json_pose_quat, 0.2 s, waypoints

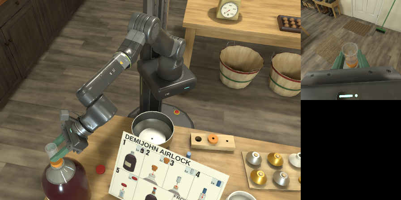R 513 -701 343, 1 -82 -57, -100 -1 0, 35. Base. Camera 1065 -638 1118, -60 31 -73, 43 90 3
{"arm": {"position": [0.513, -0.701, 0.343], "rotation": [0.326, 0.631, -0.622, 0.329], "gripper": 0.035}, "base": [0.000, 0.000, 0.000]}

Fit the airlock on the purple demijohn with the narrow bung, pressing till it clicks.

{"arm": {"position": [0.512, -0.700, 0.337], "rotation": [0.322, 0.632, -0.624, 0.328], "gripper": 0.000}}
